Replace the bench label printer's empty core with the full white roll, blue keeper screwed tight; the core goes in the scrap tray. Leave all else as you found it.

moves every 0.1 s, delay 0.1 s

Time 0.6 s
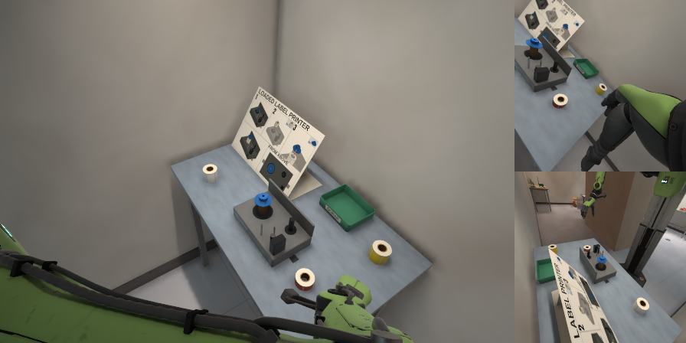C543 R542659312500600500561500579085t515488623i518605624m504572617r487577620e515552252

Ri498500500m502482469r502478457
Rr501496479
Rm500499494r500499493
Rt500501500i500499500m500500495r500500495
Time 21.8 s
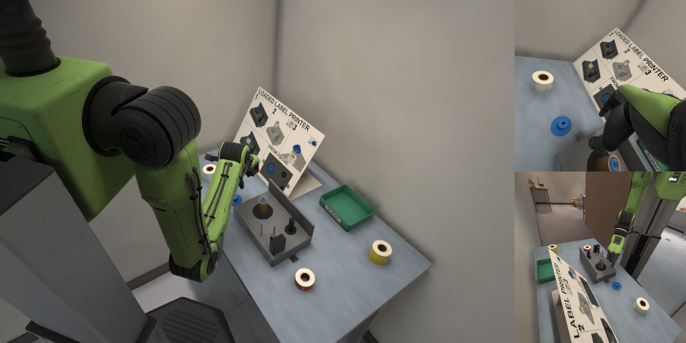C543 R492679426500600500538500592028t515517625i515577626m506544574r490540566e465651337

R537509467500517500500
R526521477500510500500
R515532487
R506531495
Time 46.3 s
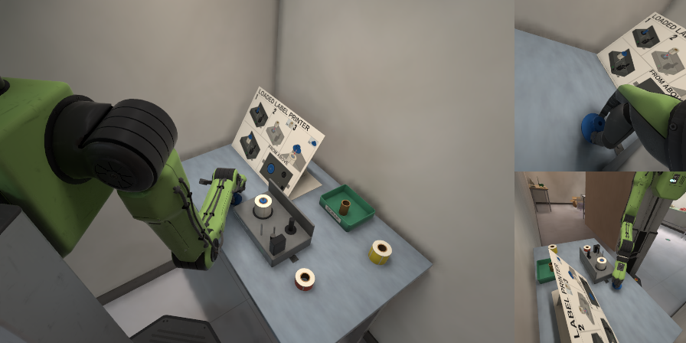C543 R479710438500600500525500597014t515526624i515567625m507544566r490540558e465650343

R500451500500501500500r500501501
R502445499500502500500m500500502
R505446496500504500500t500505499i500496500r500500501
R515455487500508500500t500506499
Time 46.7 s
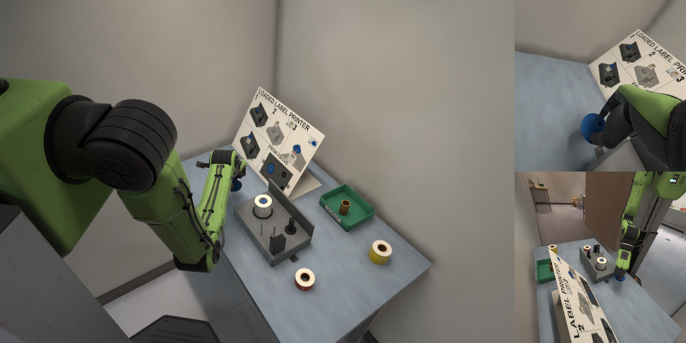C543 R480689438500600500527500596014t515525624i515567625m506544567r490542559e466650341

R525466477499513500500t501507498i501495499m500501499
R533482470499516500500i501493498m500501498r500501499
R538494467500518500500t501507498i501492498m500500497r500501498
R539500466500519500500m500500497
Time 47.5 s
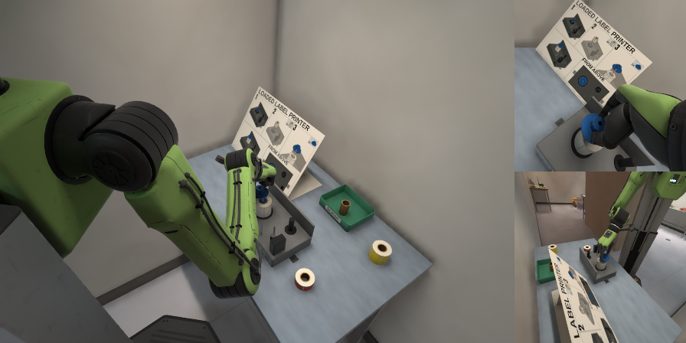C543 R504679416500600500565500576014t515526624i515567625m507544565r490542558e489645325

R505506496
Rt500505500i501495499
R500501500
R500500500
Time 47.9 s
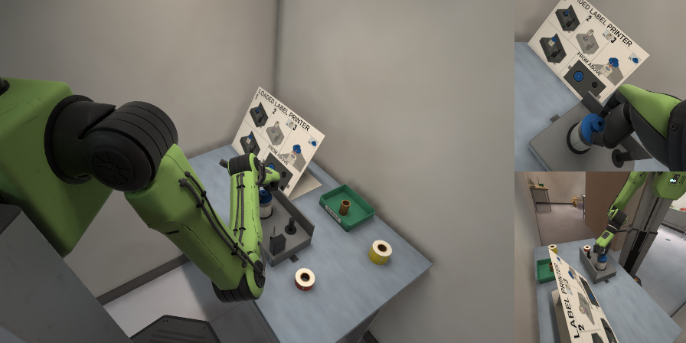C543 R506681414500600500567500575014t515526624i515567626m507544567r490541559e491643322

hold
R500500500
R500501501
R500503501500499500500
R500504500
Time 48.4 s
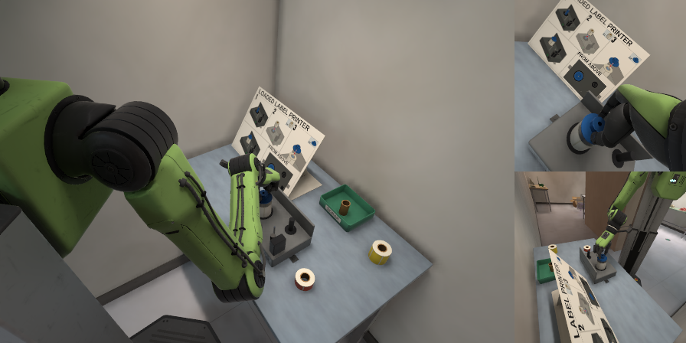C543 R506682415500600500566500575014t514526625i515567626m507544567r490541559e491644322

R500505499500499500500
R500506500
R500506500500499500500
hold
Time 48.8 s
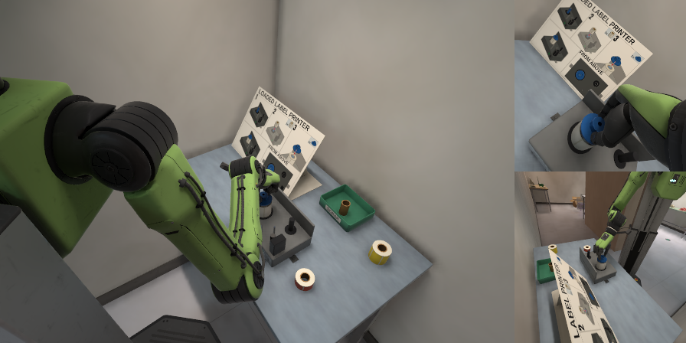C543 R506684414500600500565500576014t514525625i515566626m507544567r490541559e491644322

hold
Rt501506498i500494499r500500501
Rt501507498
R500500500t501509498i501493499m500500499r500501499
R500500500
Ri501493498m500500498r500501498
Rt501508498
Rt501507499i501494499
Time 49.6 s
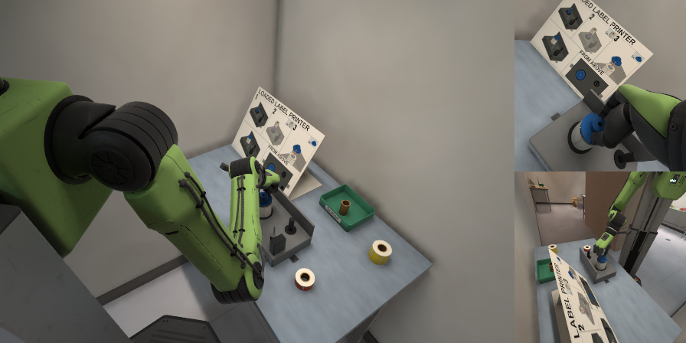C543 R506684414500600500565500576014t514526624i515566625m507544565r490542558e491644322

Rt500503500i500498500m500500501
Rt500499500i500501500r500500501
Rt500498500i500502500
Rt500497500i500503500
Rt500496500i500504500
Rt500491500i500513500m500500502r500499502
Rt500489499i500518499m500499505r500498504
Rt501491500i501517499m499500506r500499505
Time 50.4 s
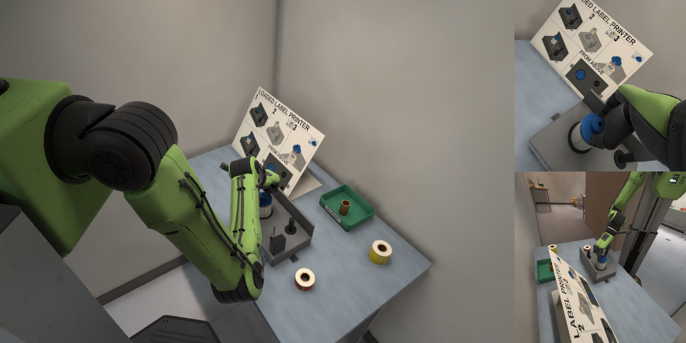C543 R506684415500600500565500576023t514520625i515572626m507544567r490542559e491644322

Ri500506500m499500505r500499504
Ri500498500r500499503
Rm500500502
R500500500t500497500i500501500
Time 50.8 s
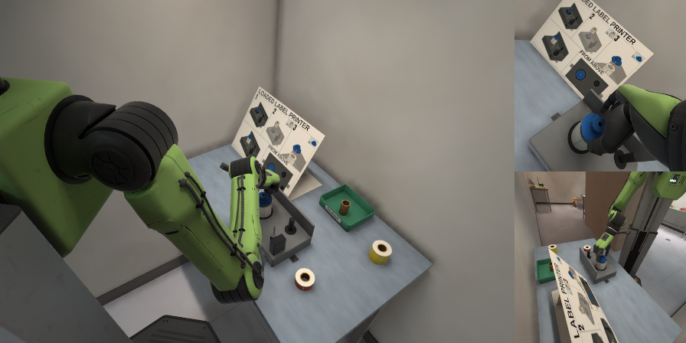C543 R506684415500600500565500576038t515511625i515585625m506544573r490540565e491644322

R500502500t500495500i500504501
R500504500500499500500i500504500
R500506499
R500506499500499500500
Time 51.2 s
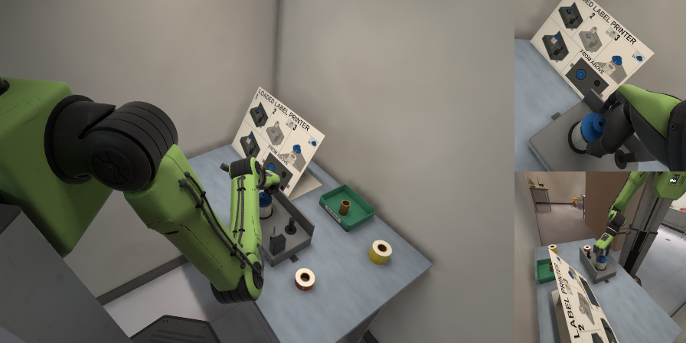C543 R506685415500600500565500576043t515507625i515587626m506544574r490540566e490644322

R500505492
R500502482500501500500
R500500474
R498500470
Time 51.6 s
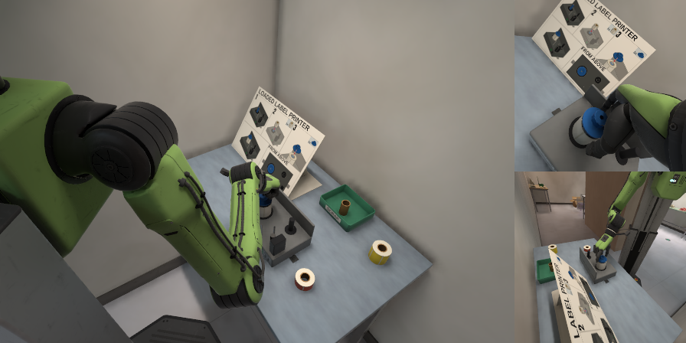C543 R507687411500600500564500576045t515506625i515589625m506544574r490540566e491643318

R488500471500496500500i500494501
R477500476500491500500i501492501
R471500491501488500500i503491502
R468500508501488500500i504493501
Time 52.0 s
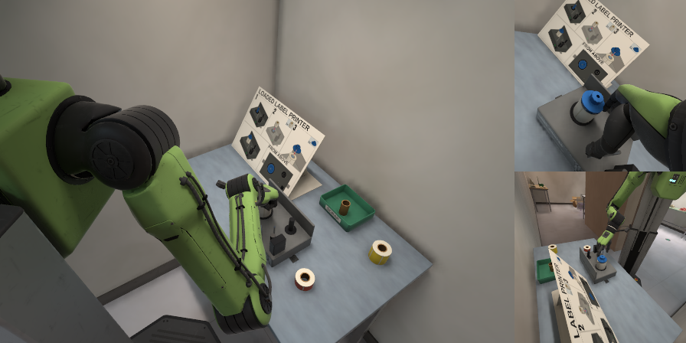C543 R504687399500600499561500579046t515506625i512591625m506544574r490540566e493639306

R475501525500491500500i504499501
R488502535i503505500
R505502534500501500500i501510500
R520501528500506500500i499517500
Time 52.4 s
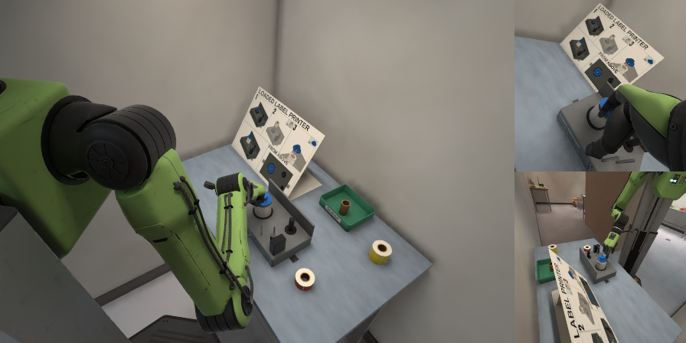C543 R495687406500600500551500586037t515506625i517573626m506544574r490540566e485644311

R530502512500510500500i497520500
R534502494499513500500i495518499
R525501478500511500500i495506499
R511499469i497500500
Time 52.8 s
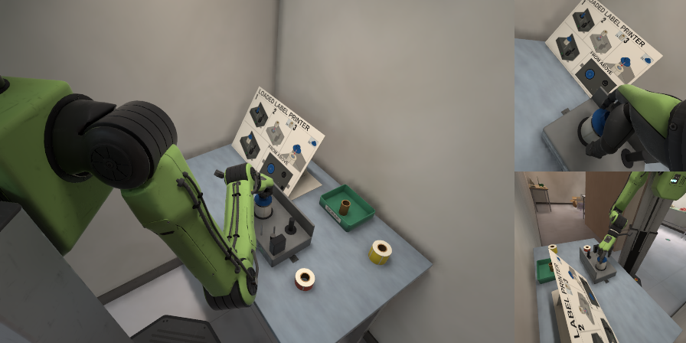C543 R503687412500600500561500580048t515506625i517595625m506544574r490540566e489644318

R494498469500499500500i498497500
R481499475500493500500i499494500
R474500489500489500500i501491501
R470499505500487500500i504490501
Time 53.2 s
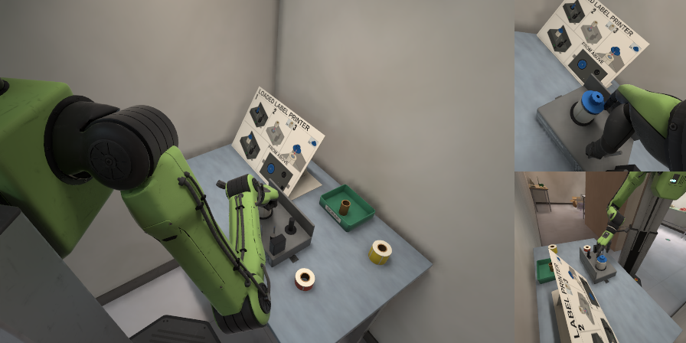C543 R504687400500600500562500579049t515506625i511597624m506544574r490540566e493639306

R472500524501489500500i504494501
R481501536500493500500i503502500
R499502538500499500500i502510501
R517502531500505500500i501517501
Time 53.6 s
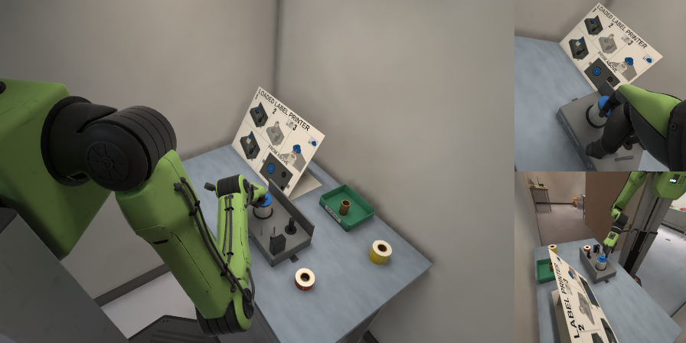C543 R494687404500600500551500586037t515506625i516573625m506544574r490540566e485644309

R530502515500509500500i499520500
R534502498499512500500i496514499
R526501482500511500500i496505499
R513499472500508500500i497500500
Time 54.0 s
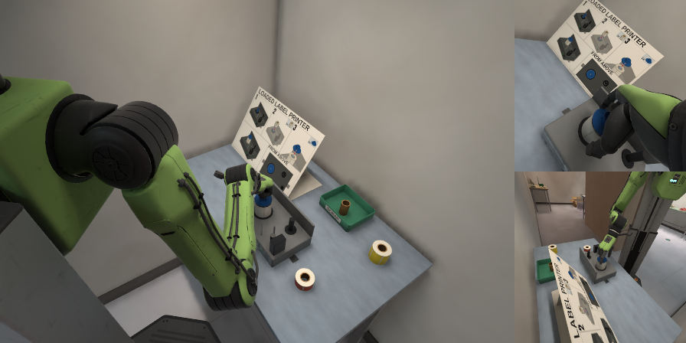C543 R503688412500600500560500580048t515506625i518595625m506544574r490540566e488644318

R497499470500501500500i498497500
R485500473500494500500i499493501
R476500485500489500500i500490501
R470499499500487500500i503488502
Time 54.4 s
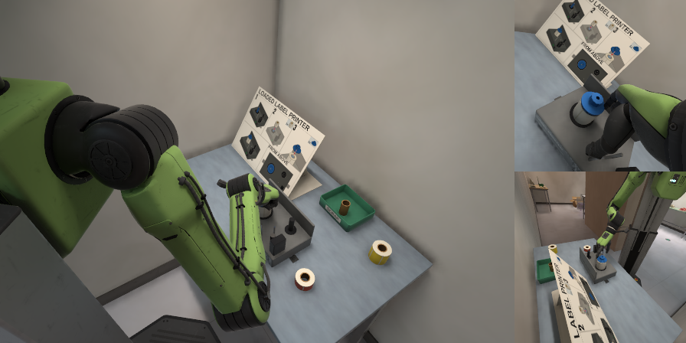C543 R504688400500600500562500578050t515506625i511599623m506544574r490540566e493639307

R471499519501489500500i504489502
R477501535500492500500i503498501
R494502539500497500500i503506500
R512502534500503500500i501514500
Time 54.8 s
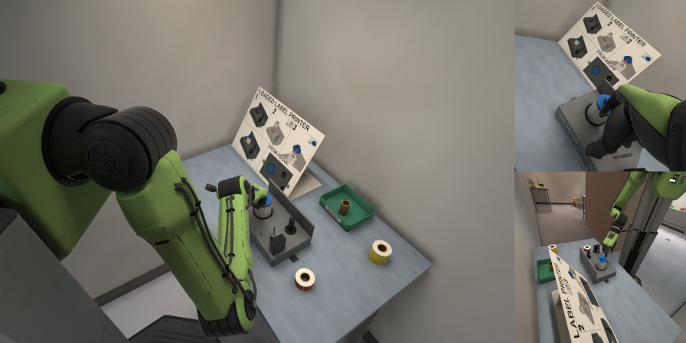C543 R495687403500600500552500586038t515506625i515574625m506544574r490540566e485643309

R527502519500508500500i499518500
R533502504500511500500i499520500
R530502485499511500500i497510499
R519499473500509500500i497502500
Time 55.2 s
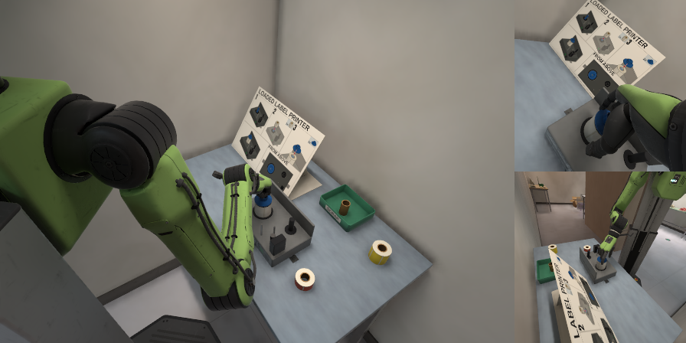C543 R502688413500600500559500581047t515506625i519593625m506544574r490540566e488644318

R501497469500503500500i497498500
R486496472500496500500i497494500
R477497483500491500500i498491501
R472496497500488500500i502488502
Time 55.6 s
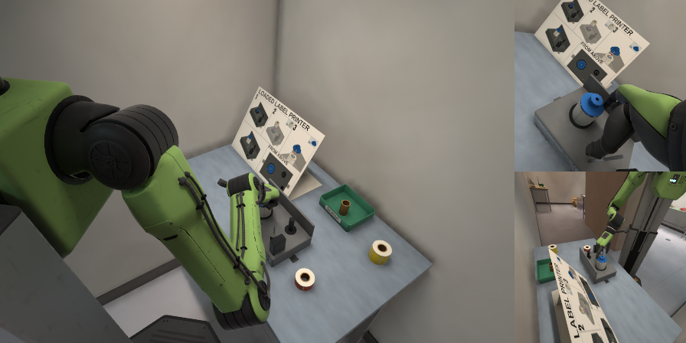C543 R505688401500600500563500578050t515506625i512599623m506544574r490540566e493640307

R472497515501489500500i503489502
R475499531501491500500i503496500
R490500537500496500500i502505500
R507502534500501500500i501512500
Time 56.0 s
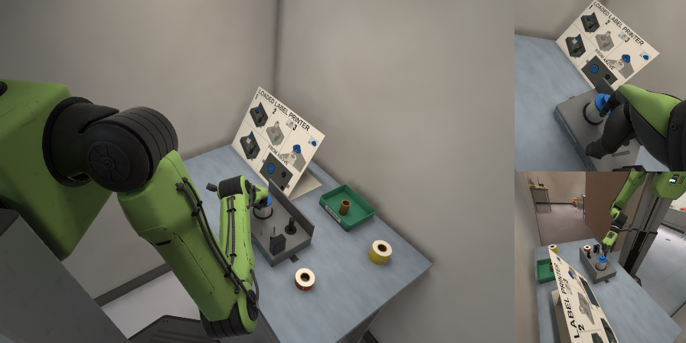C543 R496686403500600500553500585038t515506625i514575625m506544574r490540566e486643308

R522503521499504499500i500519501
R531503508498505497500i498526501
R534504489496504495500i496528500
R527504474495500494500i496512498
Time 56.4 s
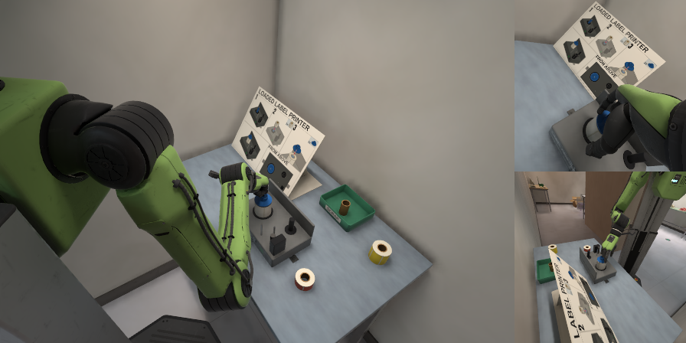C543 R500686413502600499555499583044t515506625i520588626m506544574r490540566e487645318

R509500466495493494500i496504499
R490495467496486493500i496496500
R475495480497480493500i498493501
R469500497497475493500i500491502
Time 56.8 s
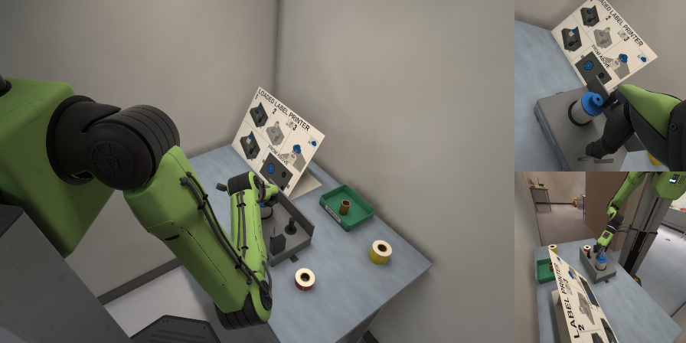C543 R505686400511599495548500588051t515506625i513600623m506544574r490540566e494639307

R475503519497477493500i502492502
R487504538497482492500i502494501
R509507541497491493500i503495501
R528511534498498494500t500501500i503498500
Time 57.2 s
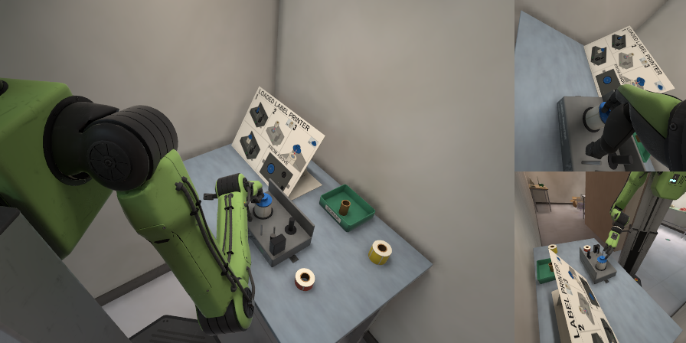C543 R497686405523597496519499598045t515506625i513588625m506544574r490540566e485644310

R528511519498502496500t500509500i503495500
R516508507t500510500i501495500
Rt500499500i500498500
Rt500504500i500493500m500500499r500501499
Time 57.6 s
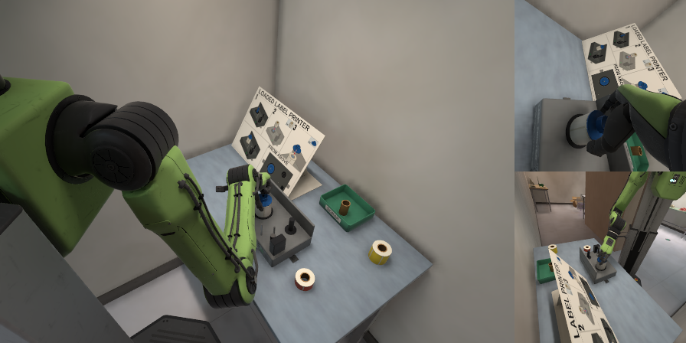C543 R506689415529596494518500598036t515511625i515582625m506544574r490540566e487645320

Rt500513499i501485499m500500497r500500497
Rt501522497i502478497
Rm500500497r500500497
Rt501523496i502478496m500500497r500500497
